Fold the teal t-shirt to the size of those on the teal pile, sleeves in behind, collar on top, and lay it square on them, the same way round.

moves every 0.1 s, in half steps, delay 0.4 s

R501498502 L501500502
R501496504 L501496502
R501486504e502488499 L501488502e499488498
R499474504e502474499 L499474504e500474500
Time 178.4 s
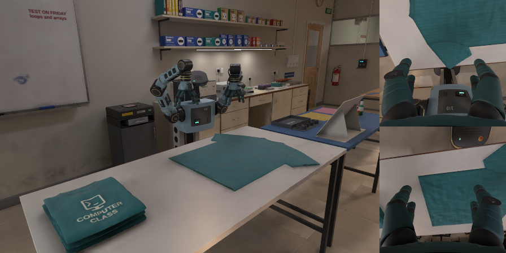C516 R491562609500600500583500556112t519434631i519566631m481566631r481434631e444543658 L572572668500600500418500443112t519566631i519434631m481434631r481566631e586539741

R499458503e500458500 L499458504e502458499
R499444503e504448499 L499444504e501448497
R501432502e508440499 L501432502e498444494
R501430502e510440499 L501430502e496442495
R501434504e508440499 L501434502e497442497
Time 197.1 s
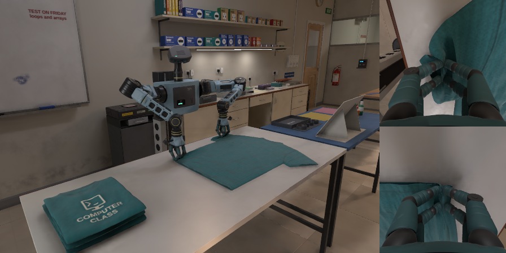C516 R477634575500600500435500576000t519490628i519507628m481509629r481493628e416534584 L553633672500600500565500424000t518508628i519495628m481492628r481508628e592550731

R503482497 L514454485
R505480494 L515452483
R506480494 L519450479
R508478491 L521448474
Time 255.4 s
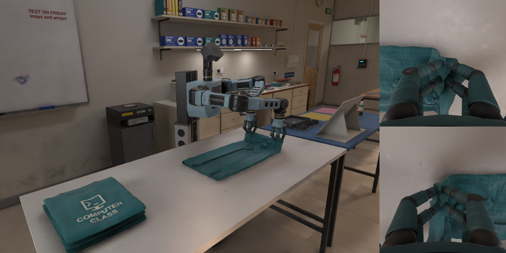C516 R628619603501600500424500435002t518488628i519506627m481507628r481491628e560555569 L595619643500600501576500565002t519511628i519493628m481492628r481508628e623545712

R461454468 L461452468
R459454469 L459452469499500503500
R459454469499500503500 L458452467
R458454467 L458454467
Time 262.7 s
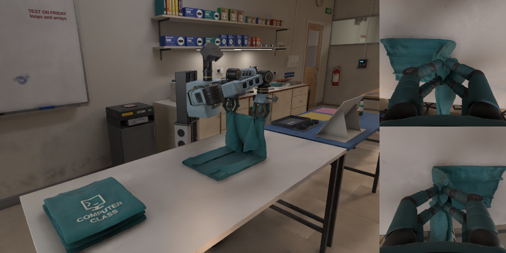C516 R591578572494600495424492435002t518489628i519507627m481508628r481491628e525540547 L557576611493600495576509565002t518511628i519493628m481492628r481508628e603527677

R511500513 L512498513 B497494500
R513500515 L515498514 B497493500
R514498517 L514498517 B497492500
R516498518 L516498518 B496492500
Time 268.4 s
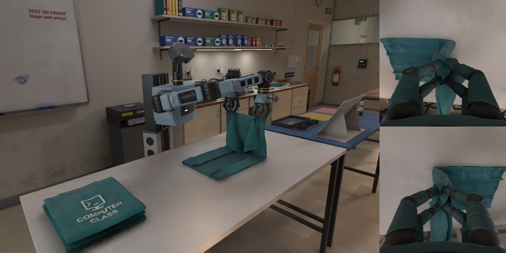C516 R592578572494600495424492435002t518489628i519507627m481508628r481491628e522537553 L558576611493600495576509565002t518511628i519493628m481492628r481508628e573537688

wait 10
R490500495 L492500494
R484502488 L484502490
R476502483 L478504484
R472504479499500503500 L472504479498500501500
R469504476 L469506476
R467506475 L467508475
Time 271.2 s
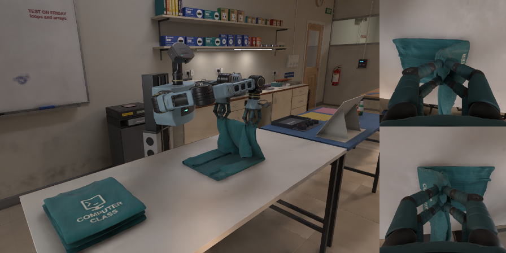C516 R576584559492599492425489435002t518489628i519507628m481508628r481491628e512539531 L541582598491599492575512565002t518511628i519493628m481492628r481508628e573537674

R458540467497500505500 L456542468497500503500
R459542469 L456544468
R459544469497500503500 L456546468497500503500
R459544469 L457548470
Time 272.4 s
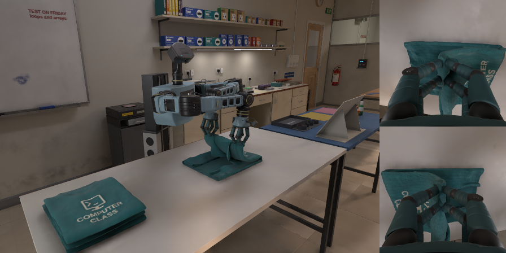C516 R558602544488599489425484436002t518489628i519507628m481508628r481492628e497547514 L522601583487599490575516564002t518511628i519493628m481492628r481508628e570543653

R470542478 L468544479497500503500
R472540479 L471542480e481496468
R473540481 L471540482e474466464
R476538483498500501500 L474538483e470446464
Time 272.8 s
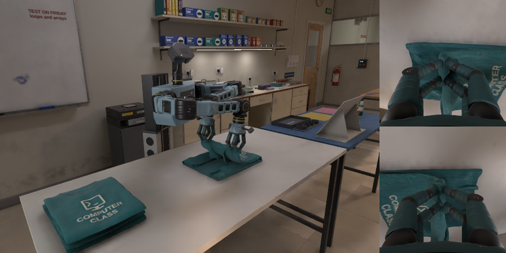C516 R551610539486598489425482436002t518489628i519507628m481508628r481492628e492550511 L516609578487598489575518564002t518511628i519493628m481492628r481508628e568547647

R476536484 L478538484e468448466
R479534486 L481536485e469460468
R481530487 L483532486499500503500e472472471
R482528489498500501500 L484528488e475482474
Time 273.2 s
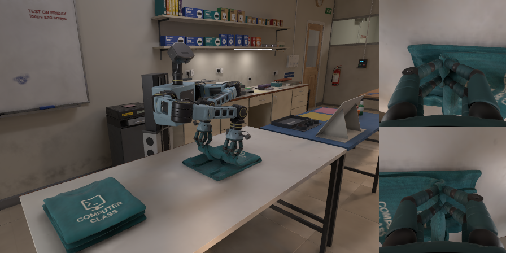C516 R547617536485598488426481436002t518489628i519507628m481507629r481491628e488552508 L512616574485598488575519564002t518511628i519493628m481492628r481508628e565547641

R484524490 L484526490e478488478
R487522492 L486522494498500501500e481492481
R490514495 L491516497
hold
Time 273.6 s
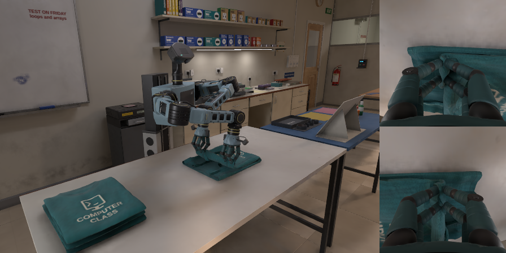C516 R544622533485598487426480436002t518489628i519507628m481507629r481491628e485554507 L509621572485598488575519564002t518511628i519493628m481492628r481508628e560540636

hold
hold
hold
hold
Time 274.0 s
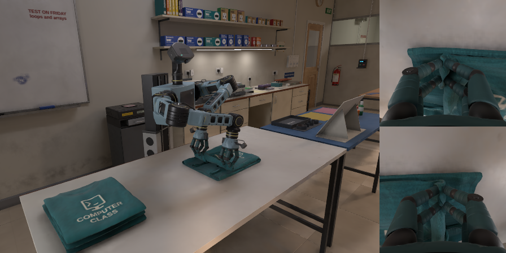C516 R542626532485598487426480436002t518489628i519507628m481507629r481491628e483555506 L507625570484598487575520563002t518511628i519493628m481492628r481508628e556538632

hold
R501500502499500503500 L499500503498500501500
Rt500515493i500477486m500475485r500525486 L498502501t500485493i500523486m500524486r500476486
R499502503t500511496i500483491m500481490r500519491 L498502501496502501500t500490496i500517491m500518491r500483491
R498502501499500503500t500509497i500485493m500483492r500516493 L496502501t500491497i500514493m500515493r500486493
Rt500506498i500491496m500489495r500511495 L496502501496504501500t500495499i500509496m500509496r500491496
R497500499499500503500t500497501i500504501m500502500r500498500 L496502501496504501500t500503501i500496500m500497500r500503500
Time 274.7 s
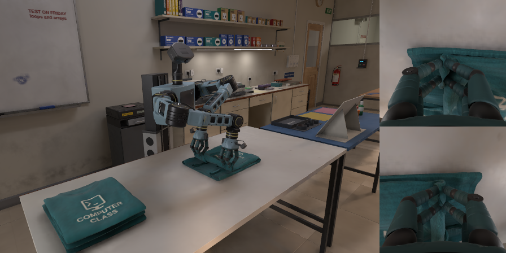C516 R542626532484598486426479436002t518489628i519507628m481507629r481491628e483555506 L507626570484598487575521563002t518511628i519493628m481492628r481508628e556538632

R496498499497500503500t500492502i500512503m500512502r500489502 L496500501497506503500t500509502i500488502m500489502r500512502
R493496498t500491502i500514503m500513502r500487502 L494498500495506504500t500510502i500487503m500487503r500514503
R491496497497500503500t501488502i500515502m500515502r500485502 L491496499495508504500t500511501i500486502m500486502r500517503
R490496495497500503500t500494501i500508501m500508501r500492501 L488496495495508504500i500491501m500491501r500515502
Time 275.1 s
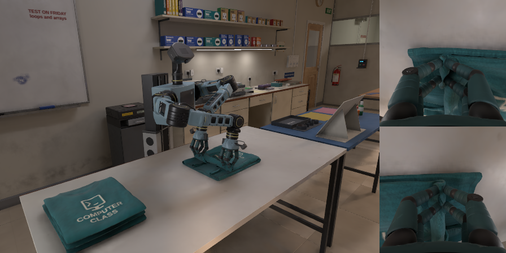C516 R542626531483598486426478436003t518488629i519507628m481508629r481491629e484556507 L506626570484598485575522562003t518511629i519492629m481492629r481508628e556538632

R487496493497500503500t500495500i500507500m500507500r500493500 L487496493495508504500t500505500i500493500m500493500r500514501
R487496492497500503500i500503500 L486498494495508504500r500511500
R484496490497500503500 L485498492493508504500i500498500m500498500
R482498491497500503500r500499500 L485498492493508504500
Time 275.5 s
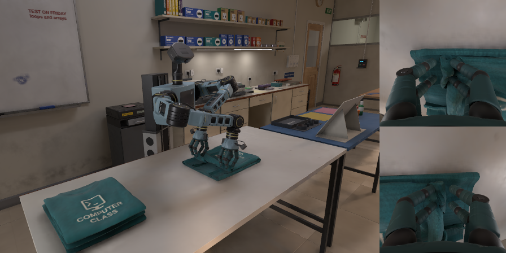C516 R541626531481597485426476437028t519477631i519522631m481521631r481479631e484555507 L505626569481597484577525559028t518522631i519479631m481479631r481521631e557539633

R480498490495500504500 L482498489493506504500r500501500
R479498488495500504500 L481498487493506504500t500498499i500504499m500504499r500497499
R476498484495500506500 L478498484493506504500t500494499i500509498m500509498r500490499
R474498483 L478500484493506504500t500493498i500512497m500512497r500487498
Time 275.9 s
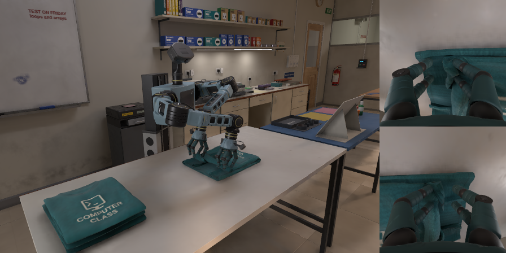C516 R539626529480597484427474437035t518474631i519525631m481526631r481474631e483555506 L504626568479596482579527555036t518526631i519474631m481474631r481532631e557540633

R473500481497500505500 L476500483493506504500t500494499i500509498m500509498
R473500481497500503500 L475500481493506504500t500497500i500504500m500504500r500495500
R471498480495500504500 L475498481493506504500i500500501m500500501r500500501
R471498480495500504500 L475498481493506504500
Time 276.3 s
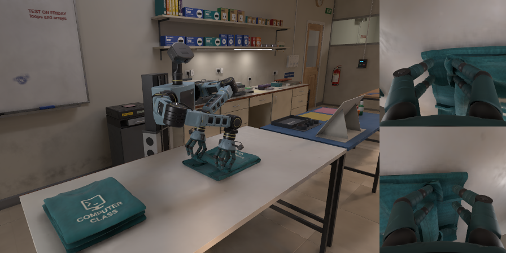C516 R536625527478596481427471438035t518474631i519526631m481526631r481474631e481555505 L500625565476595479580532551028t518522630i519479630m481479630r481528630e557542632

R471498480495500506500 L476498483493506504500t500500501m500498501r500502501
R471498482 L477498482492506502500i500499501
R471500482497500505500 L477500480490506503500r500502500
R471500480497500503500 L473500481491506505500i500499501m500499501r500501500
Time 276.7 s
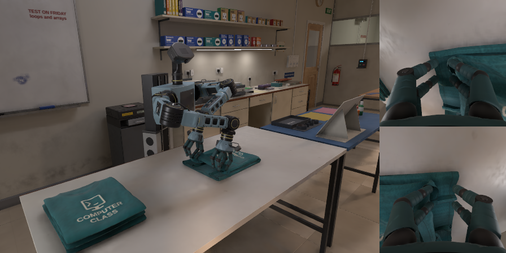C516 R531626523476595480428468438035t518474631i519526631m481526631r481474631e477555504 L497625562473593477581535547018t518518630i519484629m481484629r481521630e555543630

R468500479497500503500 L471500480491506505500
R468498479497500503500 L471500480491506505500
R466498477497500503500 L470500478491506505500
R466498477497500503500 L470498478491506505500
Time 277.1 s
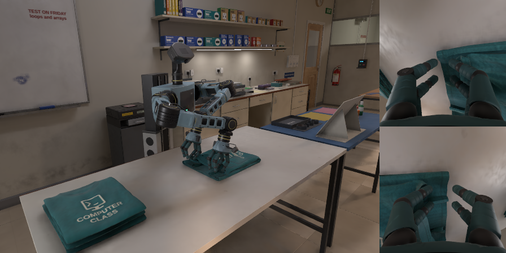C516 R527626520474594478429466439035t518474631i519526631m481526631r481474631e474555503 L493625558470592474582538543019t518518631i519483630m481483630r481523631e554545628

R466500477497500503500 L472498477491504505500t500508500i500491500m500492500r500503500
R468500479497500503500 L472498479491506505500
R471500482495500504500e480492496 L476500483491506505500
R476500484e483494499 L479500486491506505500
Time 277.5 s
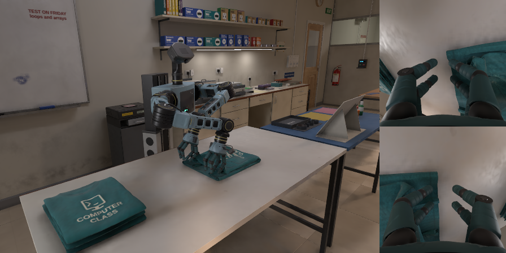C516 R522626517473593477429464439035t518474631i519526631m481526631r481474631e469555502 L489626555467590472582542539020t518518631i519483631m481482631r481523631e552547626

R482498489497500503500 L482500489493506504500i500499500m500498500
R487498492497500505500t500499500i500502500m500501500r500499500 L489498491493504504500t500501500i500499500m500498500r500501500
R492494496499500503500 L494496495496502501500i500499500
R498492501501500497500t500498500i500503500m500502500r500498500 L498492501499502498500t500502500i500498500m500497500r500502500
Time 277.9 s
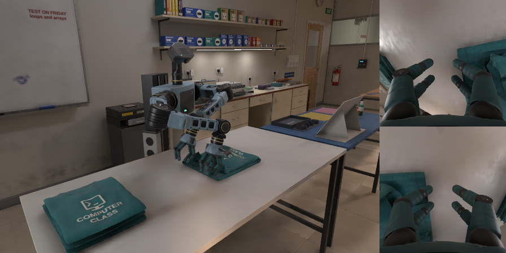C516 R517626512471592475430462440035t518474631i519526631m481526631r481474631e464555502 L484625551464588468582546534035t518526631i519474631m481475631r481526631e550550624

R504484505505500494500t500498500 L504484505503500495500m500498500
R509476508505500494500t500497500i500502500m500503500r500497500 L507476508506500492500t500502500i500497500m500497500r500503500
R512466511505500494500m500502500 L512466511506498492500m500498500
R516458512505500494500t500498500i500502500m500503500r500497500 L516460512506498494500t500502500i500497500m500498500r500503500
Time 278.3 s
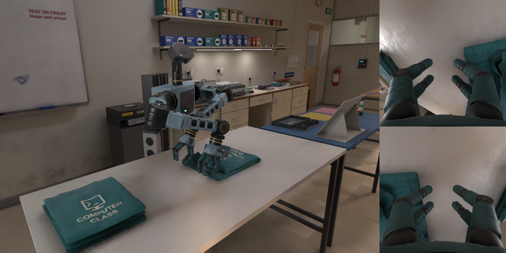C516 R515626511469592474431460440037t518473631i519527631m481527631r481473631e462554502 L483625549461586467582549531037t518527631i519473631m481473631r481526631e549551624

R522450516506500494500m500502500 L521452514506500494500m500498500
R525444519506500494500t500498500i500503500m500503500r500497500 L524446517508500493500t500503500i500497500m500497500r500503500
R528440523506500494500m500502500 L528440521508500493500i500498500m500498500
R533436525505500494500t500497500i500503500m500502500r500497500 L531438524506498494500t500503500i500497500m500497500r500503500
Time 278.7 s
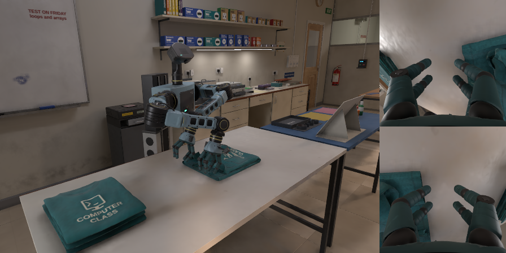C516 R516623512472593476430463439042t518471631i519529631m481529631r481471631e461553501 L483622550464588469583545532041t518529631i519471631m481471631r481529631e549549624

R538432528505500494500m500502500 L534434527506498492500i500498500
R539434530505500494500 L536436528506500494500
R531450524505500494500 L528452523505500494500
hold
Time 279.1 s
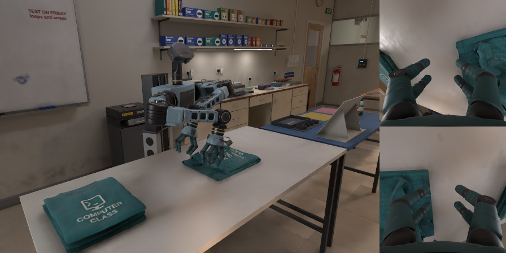C516 R521614514476595479428468438046t518469631i519531631m481531631r481468631e462551502 L488613553468591472585540534047t518532631i519469631m481469631r481532631e551544626

hold
hold
hold
hold
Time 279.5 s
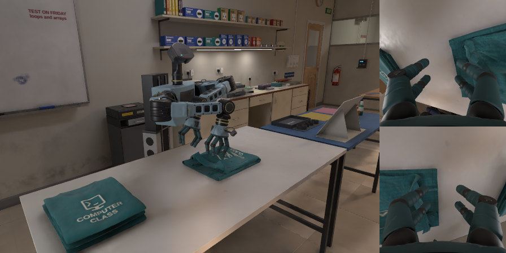C516 R526604518478596482428472437049t518467631i519533631m481533631r481467631e466549502 L493604557471592474586537536050t518533631i519467631m481467631r481533631e554538630

R510498512t500501500i500498500m500498500r500501500 L510498512502498499500t500499500i500501500m500501500r500499500
R519498519i500499500m500499500 L519498521504496499500t500500501
R531498530t500504500i500493499m500494499r500506500 L531498530506494498500t500496500i500506500m500506500r500494500
R539498536501500497500t500501500i500499500m500499500r500501500 L539500536506492498500t500500501i500501500m500501500r500500501
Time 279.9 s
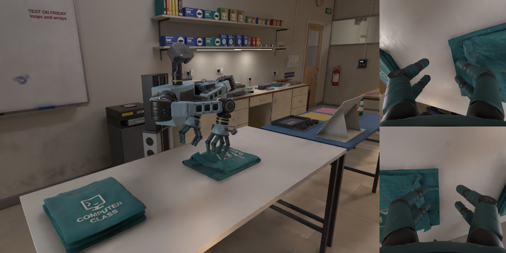C516 R527604518479596482427472437049t518467631i519533631m481533631r481467631e467548502 L494604557472593475586536536050t518533631i519467631m481467631r481533631e554537631

R545500542e555490514 L547500542505492496500t500496500i500506500m500506500r500495500
R551500547503502495500r500499500 L551500547507490496500t501500500i500499500m500499500r500501500
R554500552 L556500551509490495500t500499500
R560500557t500501500i500499500m500499500r500501500 L560500557509488495500i500498500m500498500r500501500
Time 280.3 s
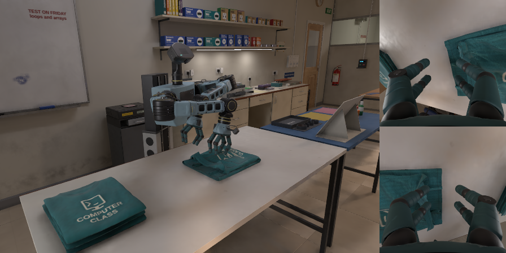C516 R529604520479596482427472437047t518468631i519531631m481531631r481468631e470548503 L496604559472593476586535538048t518532631i519468631m481468631r481532631e556537632

R563500560503500497500i500500499m500499500 L565500559511488494500
R566502563503500495500i500499500 L567502560511488494500t500499500i500501500m500501500r500499500
R569502564t500504499i500493499m500494499r500506499 L568502562511486494500
R569502566503500495500t500501500i500499500m500499500r500501500 L569504566511486496500
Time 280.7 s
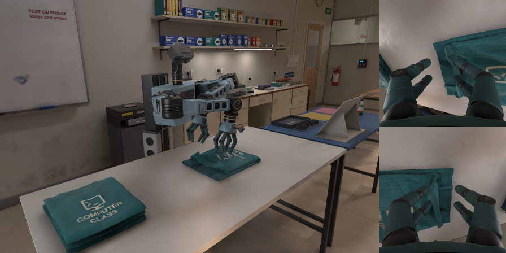C516 R538604528480597483426474437046t518469631i519530631m481531631r481469631e478547505 L505604566476594478584532544044t519530631i519470631m481470631r481530631e560535639

R571502566503500495500t500504499i500494499m500494499r500506499 L571502566511486496500
R572504567503500495500t500500501i500502501m500501501r500499501 L572502567511488494500t500499500
R572508567503500495500 L572506567509490495500m500501500r500499500
R572510567r500498501 L571508566507492496500i500501500
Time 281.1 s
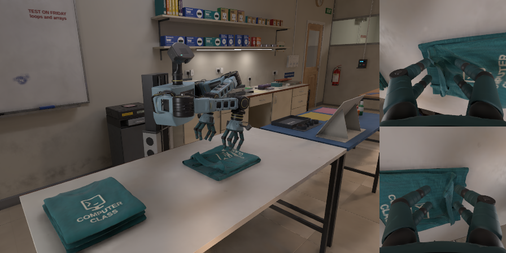C516 R549604537482597485426476437040t518471631i519527631m481528631r481472630e490547510 L516604576480596481582527551043t519530631i519470631m481470631r481530631e565532648

R571512566i500501500m500501500 L571512564506494498500t500496499i500506499m500506499r500494499
R569516564t500501500r500501500 L569516564504494499500t500499500i500501500m500501500r500500501
R566520561501500497500 L566520561504494499500t500496499i500505499m500505499r500495499
R561522558t500502500i500498500m500498500r500502500 L562524558t500499500i500501500m500501500r500499500
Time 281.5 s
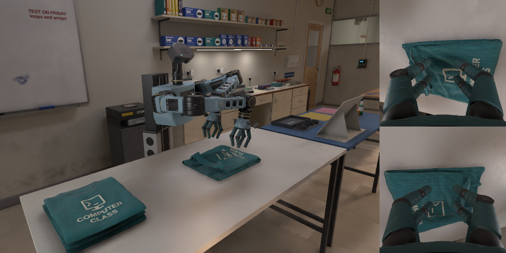C516 R560605547483598486426478437040t518472631i519528631m481528631r481472631e501547517 L527605586483597485578523558042t519529631i519471631m481471631r481530631e569531658

R557524553t500501500i500499500m500499500r500501500 L559524555503496497500t500501500i500499500m500499500r500499500
R554524550t500502500i500498500m500498500r500502500 L554524550503496497500t500501501i500499501m500499501
R548524546t500501500i500499500m500499500r500501500 L548522546
R544520540 L545522542502496499500t500499500i500501500r500499500
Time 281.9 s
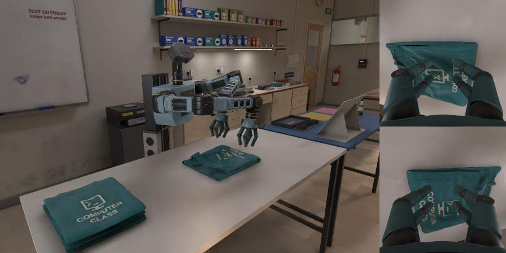C516 R571608557484598487425479437040t518472631i519528631m481528631r481472631e512549527 L539608595484598486577521561036t519526631i519474630m481474630r481527631e572533671

R538518534 L539518536502496499500i500501500
R531516530501500497500 L532516530
R519510521 L521510519
R509506510
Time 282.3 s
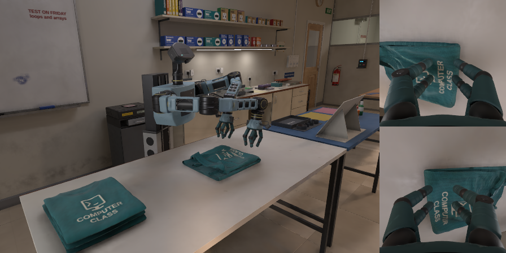C516 R580612565484598487425479437036t518474631i519526631m481527631r481474631e519552538 L547612603485598487576520562037t519527631i519473631m481473631r481526631e573535680

L501502504
hold
L498500501
hold
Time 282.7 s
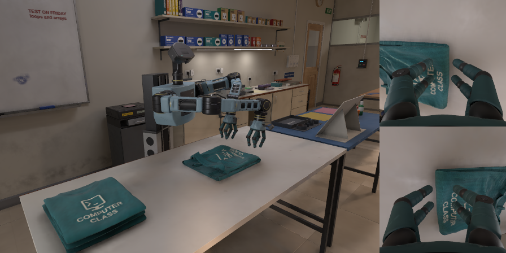C516 R585614569484598487425480437036t518474631i519526631m481526631r481474631e523554547 L552614607485598487575520564036t519526631i519474631m481473631r481526631e573537686

hold
hold
L497498499
R495498497 L497498497
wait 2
L497500499
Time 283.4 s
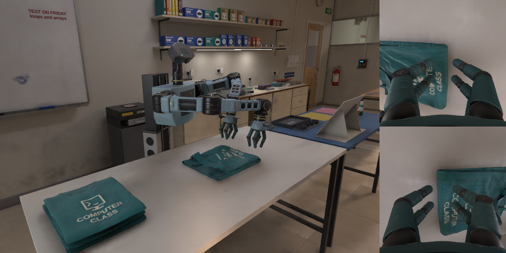C516 R586615569485598488425480437036t518474631i519526631m481526631r481474631e523554548 L553614608485598488575519564035t519526631i519474631m481473631r481526631e573537686

hold
hold
R497504499 L497504499
R496510499499498498500 L496510499501500497500t500501500i500499500r500501500
R496516499501498497500 L496516499
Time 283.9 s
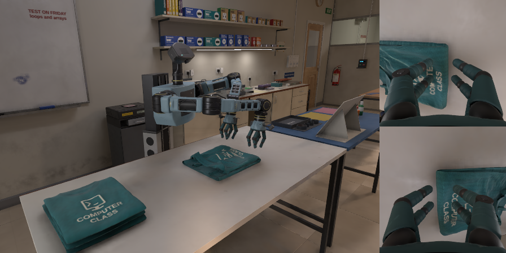C516 R585615569485598488425480437036t518474631i519526631m481526631r481474631e523554547 L553614607485598488575519564035t519526631i519474631m481473631r481526631e573537686

R496522499 L496522499
R496526499501500497500 L496526499501500497500
R496528499501500497500t500499500 L496528499
R494530500501500497500 L495532497501500497500
R494532500503500497500 L495534497503500497500
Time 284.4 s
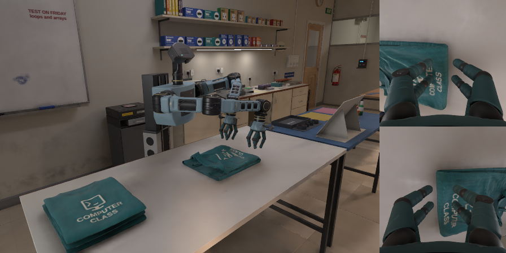C516 R585616569485598487425481436036t518474631i519526631m481526631r481474631e523554547 L553616607486598488575519564036t519526631i519474631m481473631r481526631e573537685

R494534500 L493534498
R495534497503500497500i500501500m500501500r500499500 L493534498i500499500m500499500r500501500
R495532497 L496534499501500497500
R496530499501500496500 L496532499e502510479
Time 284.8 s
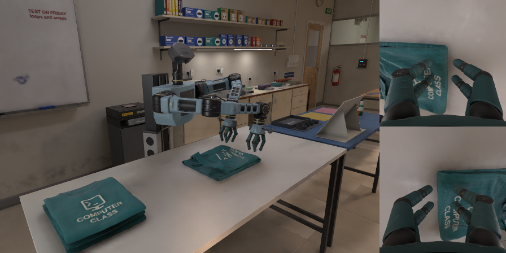C516 R585620569486598488425482436037t518473631i519526631m481526631r481474631e522556546 L552620607487598489575517564037t519527631i519474631m481473631r481526631e574539684

R494528500 L496530499501500497500
R496526499501500497500 L496526499501500497500t500501500
R496524499501498497500 L496524499501500497500
R496520499 L497520499
